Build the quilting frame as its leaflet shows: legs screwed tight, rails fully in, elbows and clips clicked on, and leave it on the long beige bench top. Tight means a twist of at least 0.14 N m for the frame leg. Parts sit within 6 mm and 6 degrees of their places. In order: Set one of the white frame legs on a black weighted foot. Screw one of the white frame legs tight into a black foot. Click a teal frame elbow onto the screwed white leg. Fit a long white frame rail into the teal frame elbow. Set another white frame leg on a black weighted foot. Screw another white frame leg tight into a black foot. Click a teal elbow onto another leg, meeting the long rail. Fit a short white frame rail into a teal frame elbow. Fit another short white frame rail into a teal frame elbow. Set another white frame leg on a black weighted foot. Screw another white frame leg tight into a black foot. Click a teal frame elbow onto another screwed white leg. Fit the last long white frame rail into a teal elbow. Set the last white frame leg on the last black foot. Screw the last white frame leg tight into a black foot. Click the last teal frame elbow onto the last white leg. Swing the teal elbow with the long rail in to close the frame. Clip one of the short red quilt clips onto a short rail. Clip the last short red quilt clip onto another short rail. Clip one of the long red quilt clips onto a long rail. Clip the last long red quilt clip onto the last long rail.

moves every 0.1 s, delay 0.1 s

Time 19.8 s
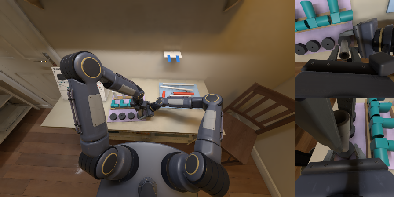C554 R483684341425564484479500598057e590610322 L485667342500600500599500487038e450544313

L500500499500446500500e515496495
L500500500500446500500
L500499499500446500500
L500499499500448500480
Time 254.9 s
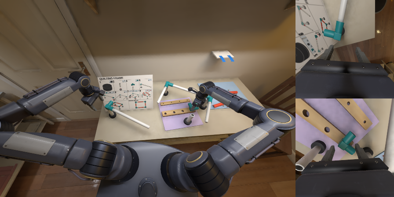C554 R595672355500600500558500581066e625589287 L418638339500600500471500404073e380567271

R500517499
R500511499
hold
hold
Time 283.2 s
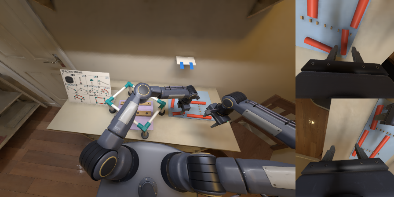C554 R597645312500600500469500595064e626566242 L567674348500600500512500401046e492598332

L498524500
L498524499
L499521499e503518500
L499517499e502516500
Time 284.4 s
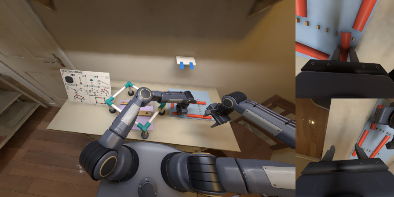C554 R597645312500600499469500595064e626566242 L567687348500600500512500401028e494607332

hold
hold
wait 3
L499490499
L498480499
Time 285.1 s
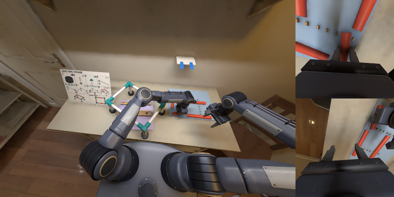C554 R597645312500600499469500595064e626566242 L567687348500600500512500401028e494607332

L496472498
L491468497500498500500
L482464493500495500500
L473461489499494500500e470472509
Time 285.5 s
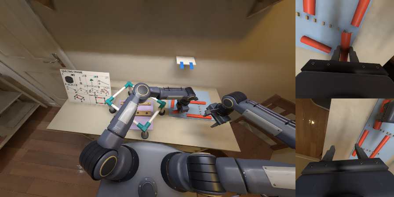C554 R597645312500600499469500595064e626566242 L565675347500600500514500401028e491600333

L467459487499493500500e465472509
L465458486499492500500e464471506
L464459487500491500500e464469502
L461461488500491501500e462471500
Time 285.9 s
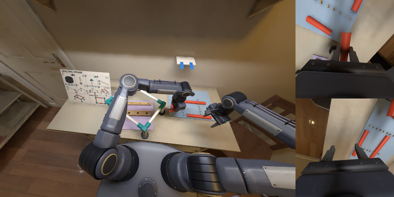C554 R597645312500600499469500595064e626566242 L551658342500600500525500403028e476587336

L456467492499491501500e458475499
L452474498499491500500e454478497
L448483504499491500500e451483495
L445490508500491501500e450487493
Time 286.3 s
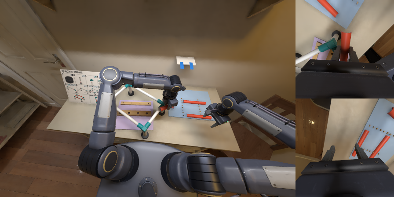C554 R598645312500600499469500595064e626566242 L533645340500600500538500407028e458575336

L445495511500491501500e451491492
L445498512500492500500e452493489
L446499513499492500500e454494486
L447499513500492500500e456495484
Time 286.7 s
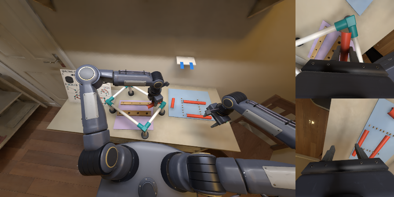C554 R598645312500600500469500595064e626566242 L509644345500600500549500413028e436570332

L446499513500492500500e458495481
L445500513500492501500e461495479
L445500513500492501500e463495477
L446499514500491500500e466496476
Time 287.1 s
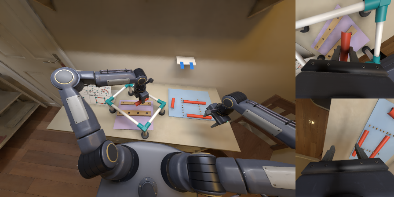C554 R598645312500600499469500595064e626566242 L487643351500600500560500420028e418568324

L448500517500491500500e471498478
L450500521500492500500e477500482
L452499526500492501500e482503487
L454499530500492501500e487506493
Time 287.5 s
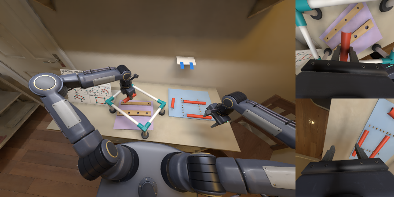C554 R598645312500600500469500595064e626566242 L465644360500600499569499428028e405567314

L458500534500492501500e492509499
L461500536501492500500e495511503
L466501532501493500500e498511505
L473502526501494500500e500510507
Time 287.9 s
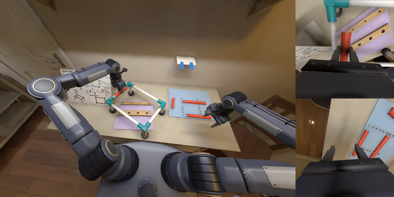C554 R598645312500600500469500595064e626566242 L447644374500600499577499436028e401571313

L483507516500496501500
L493511506
L499508501
L500502499501500500500
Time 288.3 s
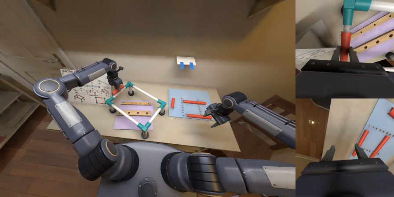C554 R598645312500600500469500595064e626566242 L441647381499600499580500440028e401574315

L500499499
hold
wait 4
L501499498
hold
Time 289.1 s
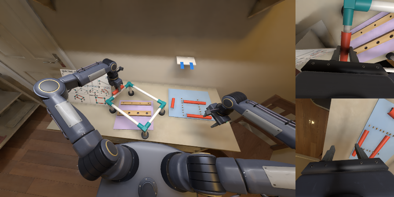C554 R598645312500600499469500595064e626566242 L441647381500600500580500440028e401575315

hold
hold
L501505500
L502510500500500499500
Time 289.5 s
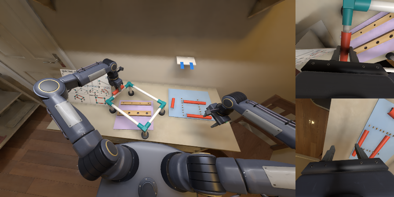C554 R598645312500600499469500595064e626566242 L441647380500600500580500440028e401574315

L501513499
L500513499
L500511499501500500500
L500508499
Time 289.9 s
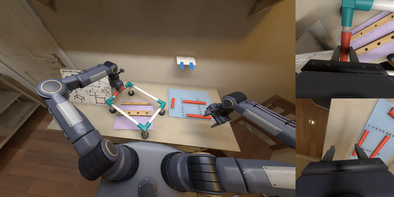C554 R598645312500600499469500595064e626566242 L442653381500600499580499440028e400577316

L500507498
L500507499
hold
hold
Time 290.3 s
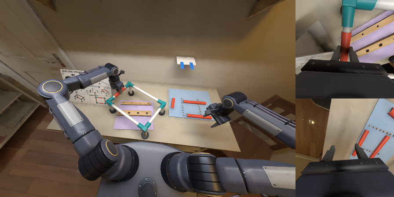C554 R598645312500600500469500595064e626566242 L442655381500600501580500440028e400578317

L501505498
hold
hold
L501503498e498506501
L501501498
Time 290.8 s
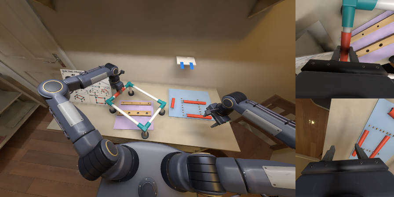C554 R598645312500600500469500595064e627566242 L442655381500600501580501440028e400578317

L501499498
L501498498
L501497498
hold
hold
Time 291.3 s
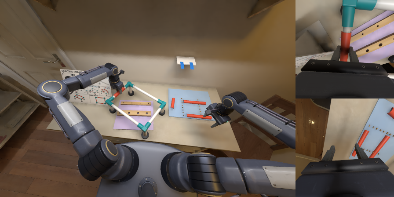C554 R598644312500600499469501595064e627566242 L442655381500600500580500440028e400578316

R497501504500505500500 L501499499
R493503509500511500500 L501500499500500500517
R490505514500515500500
R489506516500517500497 L501499499
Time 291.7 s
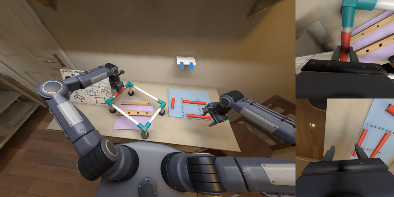C554 R596646315500600499479501598064e626566245 L442655381500600500580500441028e400578317

R489506518500518500500 L501492498
R489506517500518500500e500504525 L499483497
R488506517501519500500e499505525 L494477490
R488506517501519500500e498505525 L488477481500498500500
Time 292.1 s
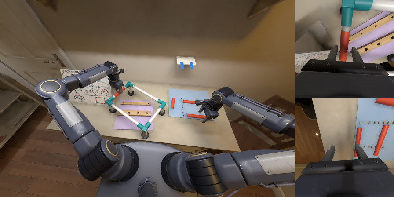C554 R591649323500600499506501600061e626566256 L442650380500600500580500440045e400576316

R487506517500519500497e497505526 L482482469500497500500
R488506517500519500496e497506526 L477489460500496500500
R488506517500518499500e496505525 L475492457499496499500
R488506518501518499500e495505524 L474492456499496499500
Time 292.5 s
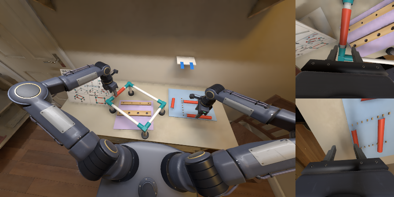C554 R586652330500600499534501594057e625568266 L434644366500600500583500444045e394568303

R488506518501518500500e495506523 L475493456500496500500
R488506517500519500497e495506522 L476493457500496500500
R488506517500519500500 L477493460499497500500
R488506518500519500500 L480494466499497500500
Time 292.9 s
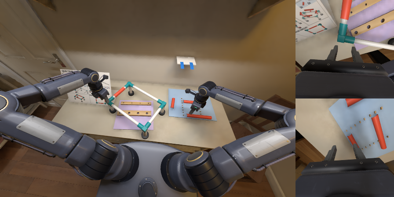C554 R581655339500600499559501581054e623570276 L423641348500600500586500449045e390557284

R489506518501518500500 L486495475e503487474
R489506518501518500500 L491497483500499500500e502493482
R488506517500518500500 L496499491
R488506517500519500496
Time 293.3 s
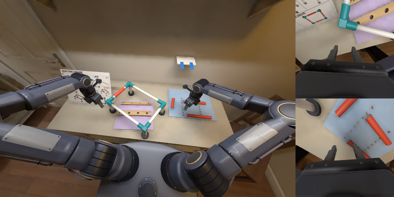C554 R576657347500600499578501562054e620573286 L417639339500600500587500451045e392551271

R488506518500519500500 L499499499
R488506517500518500495e491509519
R488506517501518500500e491509518
R489506518501519499500e489507518
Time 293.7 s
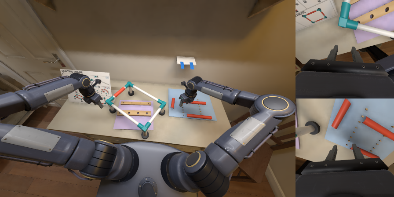C554 R571660354499600499593501538049e615575294 L417639338500600500587500451045e392551270

R489506518500519500500e488507518
R488506517500518500497e488508517
R488506517500518500500
R489506517501518500500
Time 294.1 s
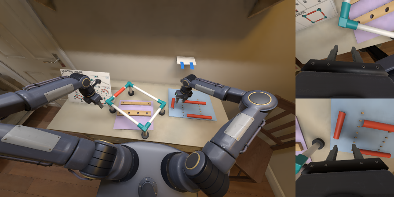C554 R566663362500600499599500511046e610579302 L417639338500600500587500451045e392550270

R489506517501519500500
R489507517500518500500
R489511516500516500500
R491514513500514500497
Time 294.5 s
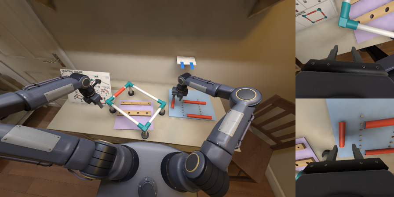C554 R561666370500600499599500483046e604581309 L417639338500600500587500451045e392550270

R495516507501508500497
R499515502501503500497e499512505
R500509499
hold
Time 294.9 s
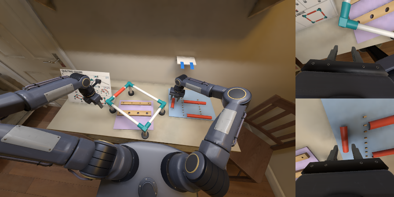C554 R559673373500600499596500473043e601586313 L417639338500600500587500451045e392550270

hold
R501499499
hold
L501499499
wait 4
R501500499
R502500499
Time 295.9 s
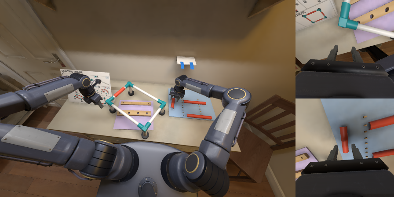C554 R559673373500600499596500473043e601587313 L417639338500600500587500451045e392550270

hold
hold
hold
R500507501
R501516502
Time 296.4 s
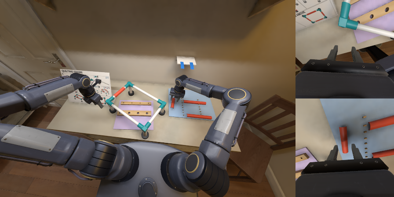C554 R559674373500600499596500473043e601587313 L417639338500600500587500451045e392550270

R501522501
R501524500501500499500
R500521499
R500516499
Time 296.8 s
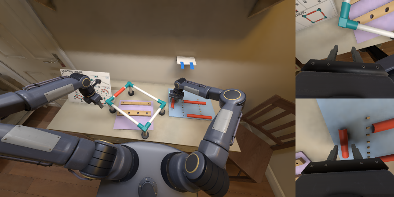C554 R559682374500600500596500473043e600591315 L417639338500600500587500451045e392550270

R500508499e501508501
hold
R501500499
R500499499500500500460
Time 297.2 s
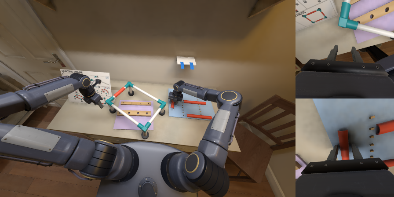C554 R559687374500600500596500473043e600595316 L417640338500600500587500451045e392551270

R500499499500500500460
R500499499500500500460
hold
R501499499500500500460
hold
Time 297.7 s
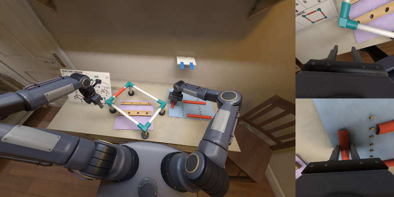C554 R559687374500600500596500473028e600595316 L417640338500600500587500451045e392551270

hold
hold
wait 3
R500491499
R500481499
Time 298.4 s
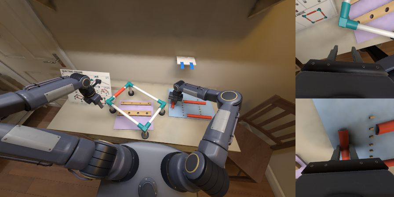C554 R560687374500600500596500473027e600595316 L417640338500600500587500451045e392551270

R499473499
R498469498500501500500
R497463495500503500500e502481493
R494456493500504500500e502478491
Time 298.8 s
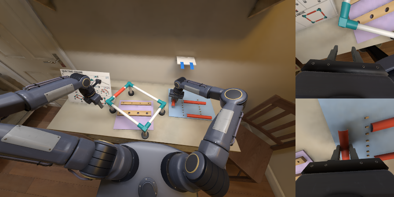C554 R559677374501600500596500472027e600588314 L417640338500600500587500451045e392551270

R493452490500505500500
R490451488499506500500
R484454483499507500500
R478459477500507500500e495474489
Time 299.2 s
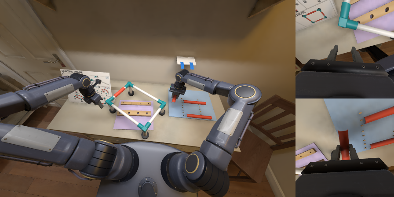C554 R556657370501600500594500465027e600576309 L417640338500600500587500451045e392551270

R472472470500507500500e495479490
R468483465499507500500e493482493
R465491462499507500500
R464497461500506500500
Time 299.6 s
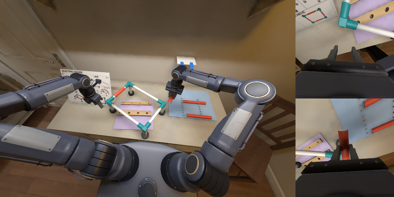C554 R544644358501600500590499455027e598566305 L417639338500600500587500451045e392551270

R464500461500506501500
R464500461500506501500e486491502
R464499461500506500500e484492504
R466499463499506500500
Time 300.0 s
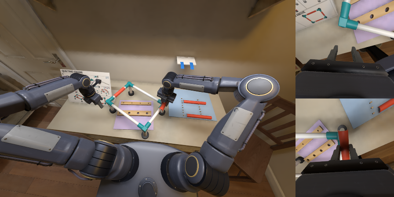C554 R528644342501600500585499447027e592560304 L417640339500600500587500451045e392551270

R470500467499505501500
R476502474500504501500
R486507484
R495511492500501500500
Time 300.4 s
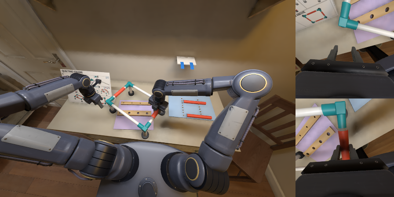C554 R515644328501600500581499441027e584556306 L417640339500600500587500451045e393551270

R500508498
hold
hold
hold
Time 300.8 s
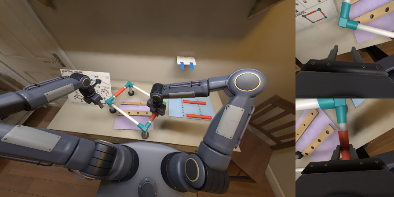C554 R514647327501600500580499440027e582557308 L417640339500600500587500451045e393551270

hold
R501504499
R502508500e502508505
R502510500e502509506
R501510500e500507506
